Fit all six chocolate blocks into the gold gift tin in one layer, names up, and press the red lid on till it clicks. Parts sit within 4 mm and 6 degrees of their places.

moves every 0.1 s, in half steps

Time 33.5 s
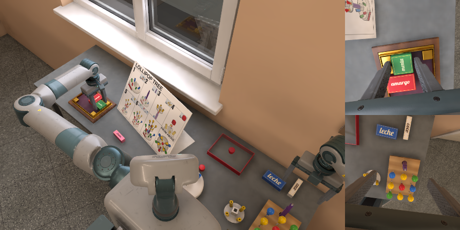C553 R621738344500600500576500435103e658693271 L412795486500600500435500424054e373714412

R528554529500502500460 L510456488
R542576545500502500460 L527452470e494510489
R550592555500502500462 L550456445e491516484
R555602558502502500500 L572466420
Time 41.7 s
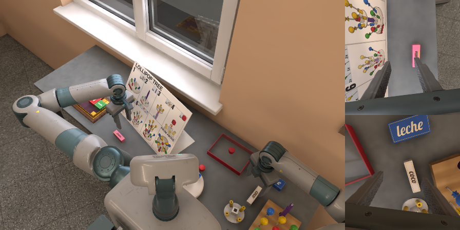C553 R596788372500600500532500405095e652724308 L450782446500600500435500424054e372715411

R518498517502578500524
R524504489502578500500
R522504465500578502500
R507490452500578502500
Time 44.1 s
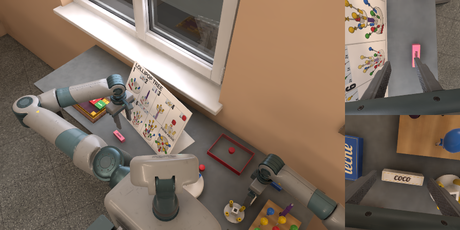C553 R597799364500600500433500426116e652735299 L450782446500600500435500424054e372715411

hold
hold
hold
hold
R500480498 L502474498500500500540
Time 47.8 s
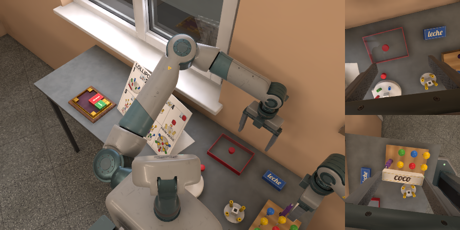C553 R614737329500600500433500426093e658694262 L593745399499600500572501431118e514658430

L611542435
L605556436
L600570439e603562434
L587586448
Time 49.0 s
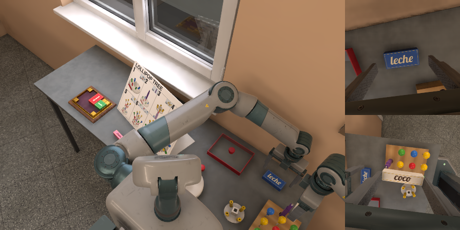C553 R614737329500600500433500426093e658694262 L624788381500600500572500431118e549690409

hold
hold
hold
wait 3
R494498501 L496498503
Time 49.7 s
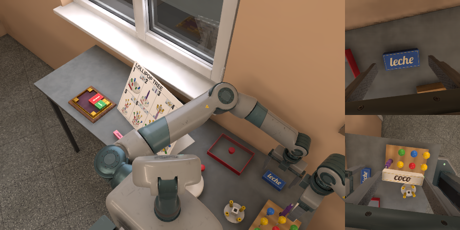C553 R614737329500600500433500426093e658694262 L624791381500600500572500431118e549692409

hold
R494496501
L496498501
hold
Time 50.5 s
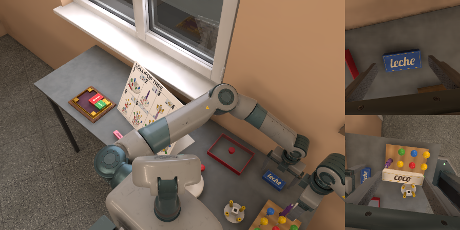C553 R613737329500600500433500426093e658694263 L623794382500600500572500431118e549693409

L496536499
L496524499
R496498501 L496516501
hold
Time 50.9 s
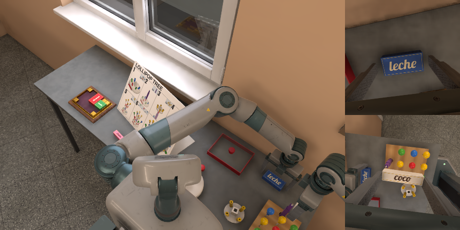C553 R613737329500600500433500426093e658694263 L623799382500600500572500431118e550696409

hold
hold
L498498498500500500461
hold
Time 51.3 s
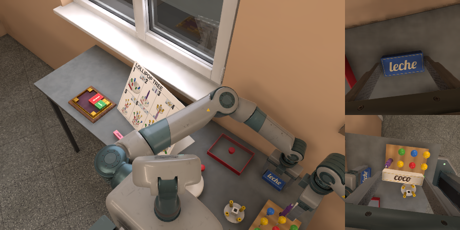C553 R613737329500600500433500426093e658694263 L623799382500600501572500431094e550696409

hold
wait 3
L498480500
L494462501
L482440514
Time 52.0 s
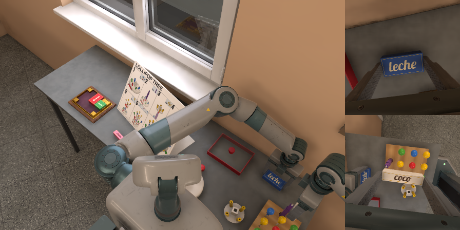C553 R613737329500600500433500426093e658694263 L623797382500600500572500431094e550695409

L465430528
L444422548e451440553
L427418564e435432564
L415416572e422432571
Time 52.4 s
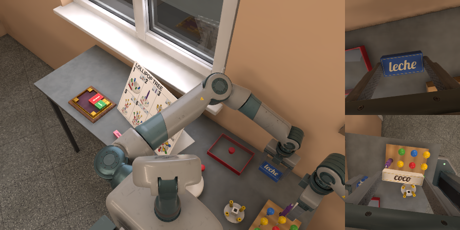C553 R613737329500600500433500426093e658694263 L616785388501600501572500431094e542685417

L411416575e416432568
L409418575e411438565
L409418575e408440559
L409418575
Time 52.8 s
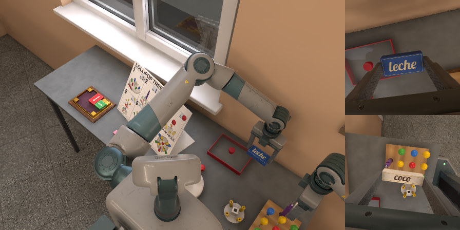C553 R613737329500600500433500426093e658694263 L601772401501600501572500431094e526673429

L409418575
L411418575
L409420575e398460543
L411420577e397462537
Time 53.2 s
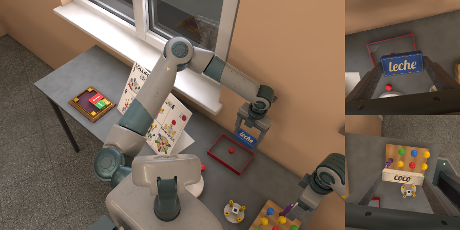C553 R613737329500600500433500426093e658694262 L586758413501600500572500431094e508664437

L410418577e396464531
L411418577e395468527
L409418575e397474525
L409420575e398478521
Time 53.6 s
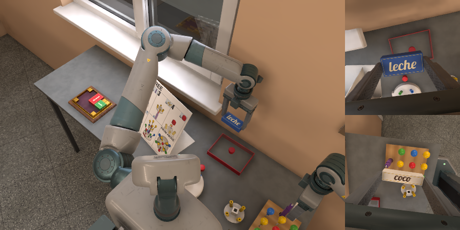C553 R613737329500600500433500426093e658694262 L573746425500600501572500431094e489658442

L411420575e401482516
L411420575e404484511
L411420577e407486506
L411418575e411488504
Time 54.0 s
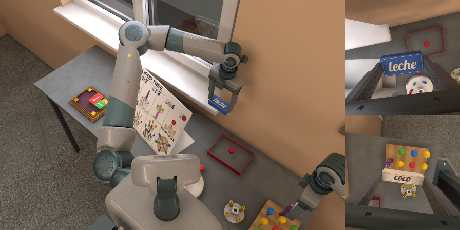C553 R613737329500600500433500426093e658694262 L559733437500600500572500431094e472655444

L413420575e417492502
L418426570e429494500
L427434562e440496498
L442448548e456496497
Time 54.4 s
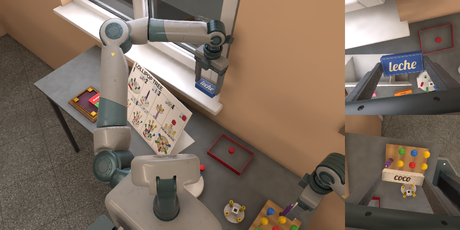C553 R613737330500600500433500426093e658694262 L543719451500600500572500431094e457653444

L456460535
L473474520
L486486509
hold
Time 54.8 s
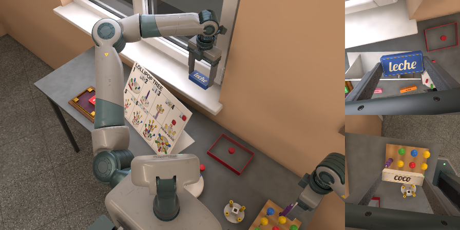C553 R613737330500600500433500426093e658694262 L537714456500600500572500431094e453653444

hold
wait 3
L499498496
hold
hold
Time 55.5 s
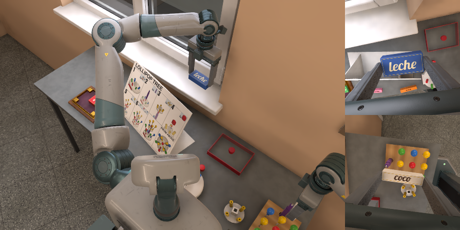C553 R613737330500600500433500426093e658694262 L537714456500600500572500431094e453653443

hold
hold
B500502500
B498506500
B497513500
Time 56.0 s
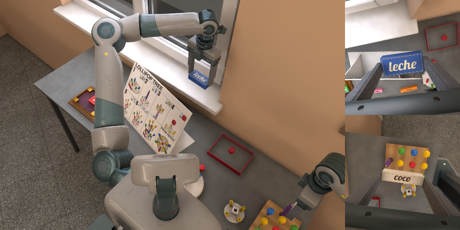C553 R613737330500600500433500426093e657694263 L537714456500600501572501431094e452653444

B495521500
B493528501
B491534501
B490540500
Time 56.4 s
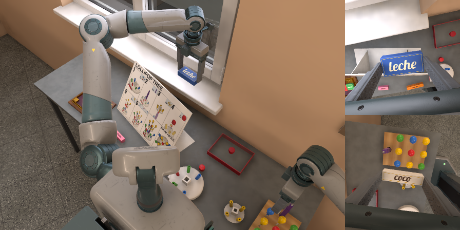C553 R602737335500600500433500426093e647694269 L526714461500600501572501431094e441653449

B489546500
B487551501
B486556501
B485560500
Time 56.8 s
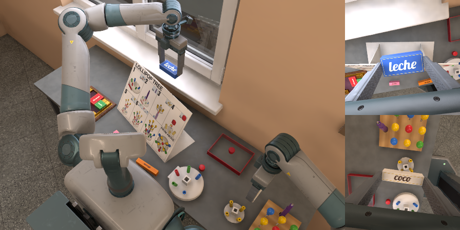C553 R579737347500600500433500426093e627694278 L503714472500600501573501431094e421653459

B485564500
B484567501
B483569501
B482570501
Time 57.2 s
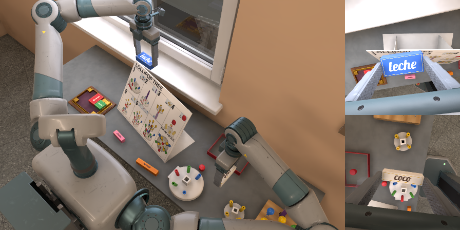C553 R556737359500600500433500426093e601694291 L479714484500600500573500431094e395653472

B482571501
B482571501
B483570501
B483569501
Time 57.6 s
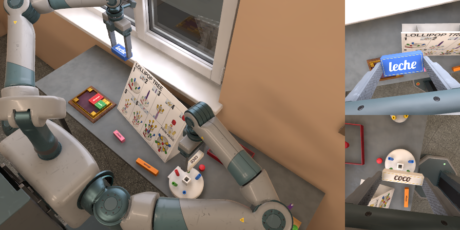C553 R524737374500600500433500426093e573694306 L447714500500600500573500432094e366653485

B484567501
B484564500
B485560500
B486556501
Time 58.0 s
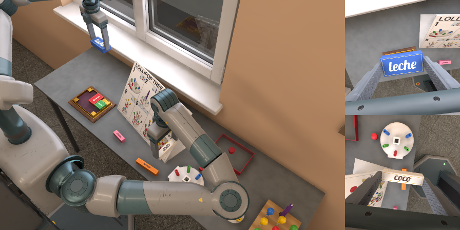C553 R498737387500600500433500426093e547694318 L421714512500600500573500432094e340653498

B487551501
B489546500
B490540500
B492534501
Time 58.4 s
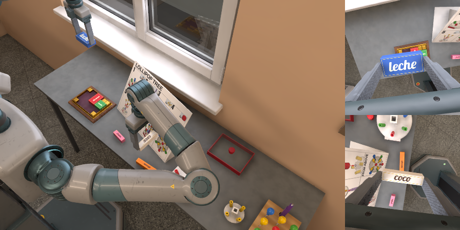C553 R481737396500600500433500425093e528694328 L403714521500600500573500432094e321653507

B493528501
B495521500
B496514500
hold
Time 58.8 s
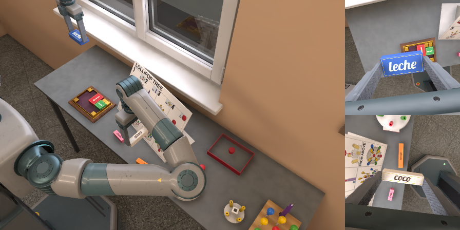C553 R473736399500600500433500425093e520694332 L396714524500600500573500432094e312653511

hold
hold
hold
hold
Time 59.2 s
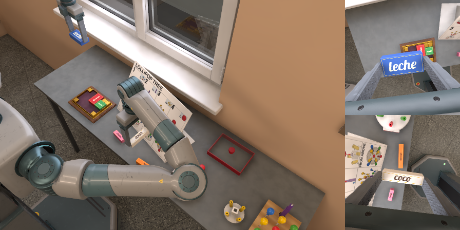C553 R474737399500600500433500425093e519694332 L397714524500600501573501432094e312653511

hold
R481506516500494500500
R466518535500486500500
R447532562500474500500
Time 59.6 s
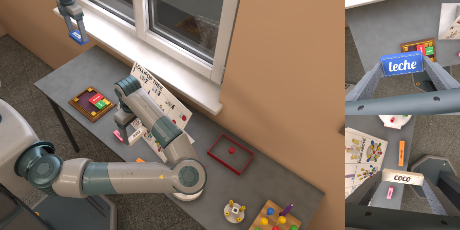C553 R470739402500600500437500422093e520694336 L396714524500600501573501432094e312653511

R432540579500462500500
R422546589500452500500
R417548594502448500500e483520648
R415548595502448500500
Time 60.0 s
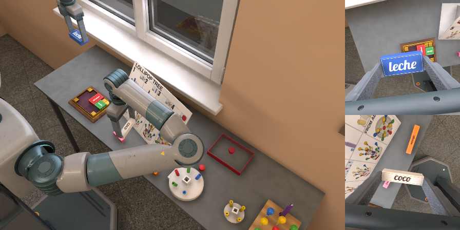C553 R458747418500600499460499408093e519698359 L396714524500600500573500432094e312653511

R415548595502448500500e469512639
R415548595502448502500e459504633
R415550595502446502500e456508625
R415550597502446502500
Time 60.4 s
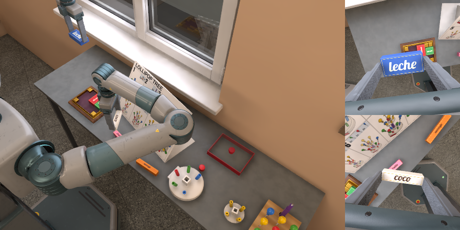C553 R443755434500600499490499400093e512699383 L396714524500600500573500432094e312653511

R417550596502446502500
R417548596502448500500
R417548594502448500500
R417548594502448500500
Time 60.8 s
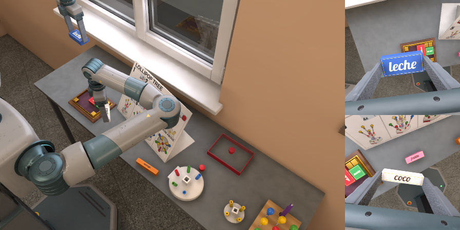C553 R429764450501600499521499402093e501704403 L396714524500600500573500432094e312653511

R417548596502446502500
R417550596502446502500
R419550596502448502500
R419550596502448500500
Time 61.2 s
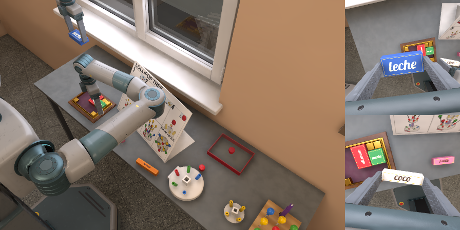C553 R415773466500600499550499413093e487711419 L396714524500600500573500432094e312653511

R423552593502448500500
R429554584504452499500
R440556569504458501500
R460552547504468501500
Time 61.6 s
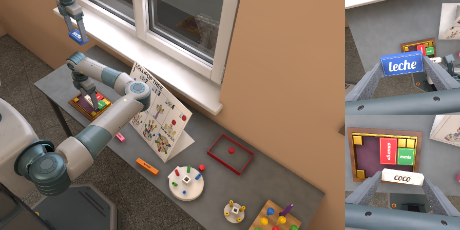C553 R403782480500600499572499430093e473715431 L396714524500600500573500432094e312653511

R477548529502480502500
R491532514
hold
hold
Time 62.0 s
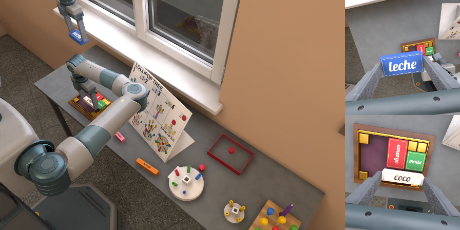C553 R401787483500600500576500435093e469719433 L396714524500600500573500432094e312653511

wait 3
R501498496
R503498493
R505498493
hold
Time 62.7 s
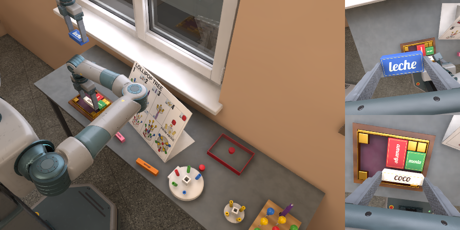C553 R401788483500600500576500435093e469719432 L396714524500600500573500432094e312653511

hold
hold
R500506498
R500514498
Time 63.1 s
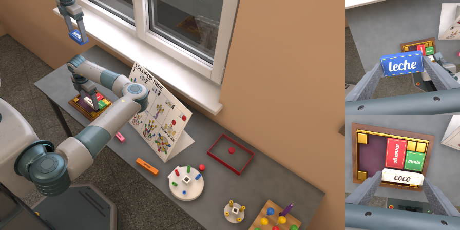C553 R401788482500600500576500435093e470719432 L396714524500600500573500432094e312653511

R499522496
R500522498
R502522498
R502522498
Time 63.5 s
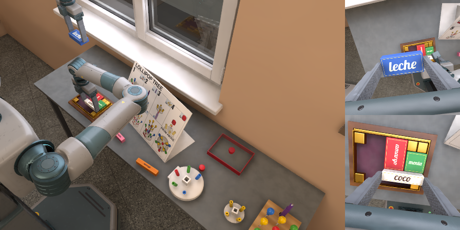C553 R401792482500600500576500435093e469722432 L396714524500600500573500432094e312653511

R499520496
R499518496
R500512498
R500508498
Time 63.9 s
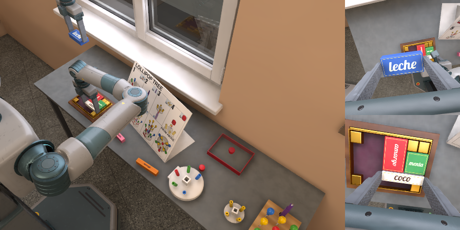C553 R401796482500600500576500435093e469724432 L396714524500600500573500432094e312653511

hold
hold
hold
R502500498502498500514
R502498498500498500509
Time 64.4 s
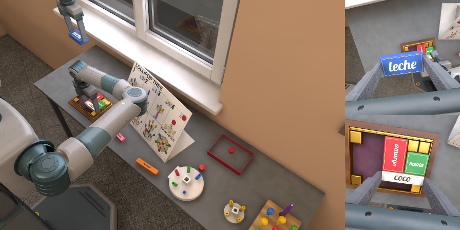C553 R401796482500600500576500435102e469724432 L396714524500600500573500432094e312653511

hold
R500498498500500500500
R500488498 L500510492500506500500
R500472498 L499532484500516500500
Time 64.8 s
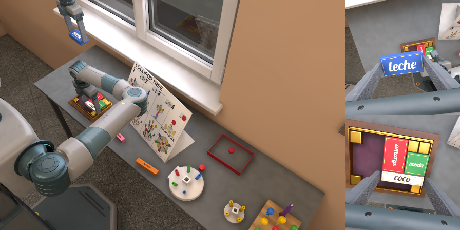C553 R401796482500600500576500435102e469724432 L396714524500600500573500431094e312653511

R509458486 L497562474500534500500
R526452466 L495590466500554500500
R549456439 L496610460500568500500e495556527
R570464414 L497620454500576500500e497560527
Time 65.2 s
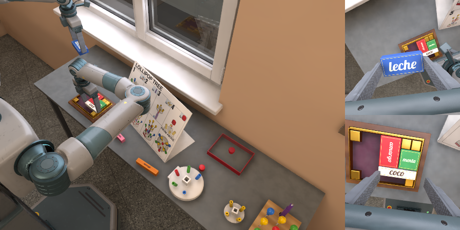C553 R403790480500600500576500435102e474720429 L395725521500600501557500418094e311660515

R586470399 L496624452498580500500e501560526
R590476392 L494626452498582500500e504566528
R592476390 L492626453498582498500e507566525
R592478390 L492628453500580498500
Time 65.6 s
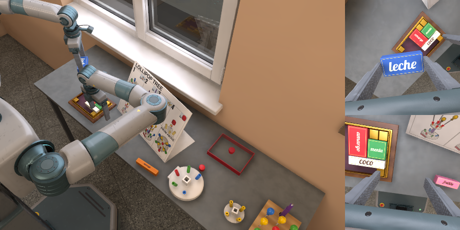C553 R420784462500600501576501435102e491717415 L395750512500600500507500400094e311670519

R592478388 L492628453500580498500
R594478387 L495626454500580500500
R594478387 L496620458500578500500e526568519
R594478389 L497612464500570500500e527558515
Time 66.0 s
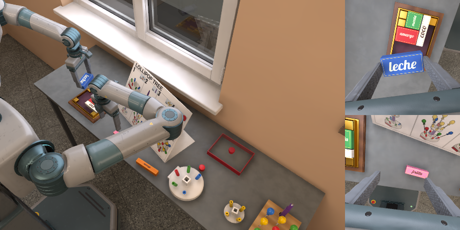C553 R435781444500600501576501435102e506715396 L394772505500600500461500408094e314682523

R592478390 L496594472500558500500
R592480390e558478352 L496574482500542500500
R592478390 L498550490500526500500
R592478390
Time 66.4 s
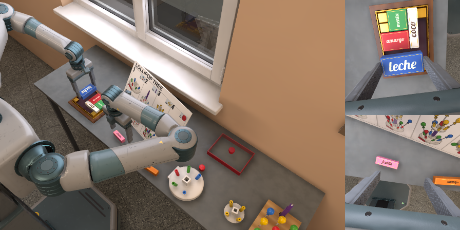C553 R449778428500600501576501435102e516712371 L393785502500600500438499422094e317689524

R592478390
R592478390
R587478395e505484332
R579480405e495482346
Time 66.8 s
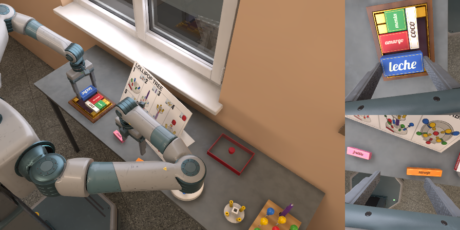C553 R467774408500600501576501436102e520709341 L394787502500600500435500424094e317690524

R565484419
R551488437
R534490456
R518494476
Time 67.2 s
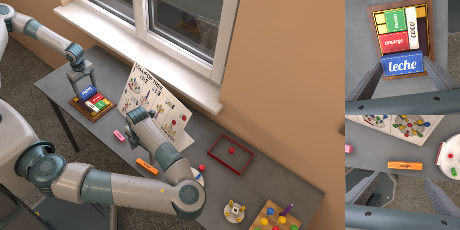C553 R477772396500600501576501435102e518707322 L394787502500600500435500424094e317690524

hold
hold
hold
hold
L498498498
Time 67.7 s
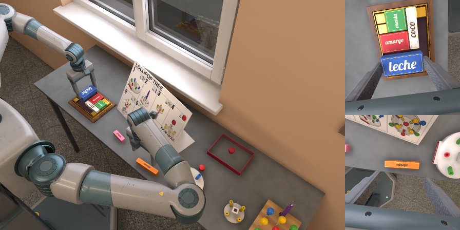C553 R478772395500600500576500435102e518707320 L394787502500600500435500424094e317690524

hold
R496498501
hold
hold
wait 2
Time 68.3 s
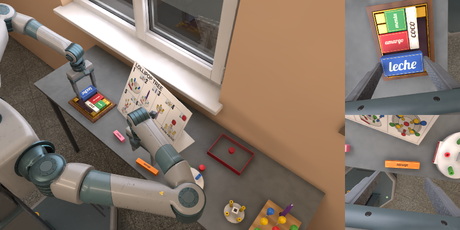C553 R478772395500600500576500435102e518707321 L394788502500600500435500424094e317690524

L500506500
L500514500502500498500
L500522500
L498524500
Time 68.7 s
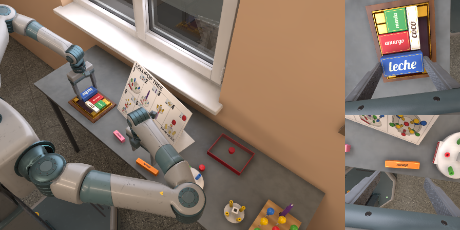C553 R478772395500600500576500435102e518707321 L394790502500600500435500424094e318691524

L498524498
L498522498
L500520498
L498516498
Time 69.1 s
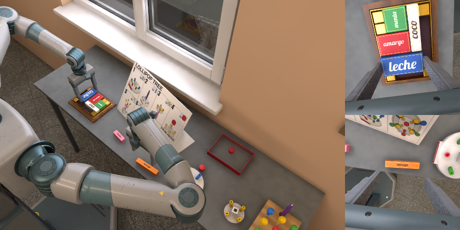C553 R478772395500600500576500435102e518707321 L394794502501600500435501424094e318694525

L498512498
L498508500
L498504500
hold
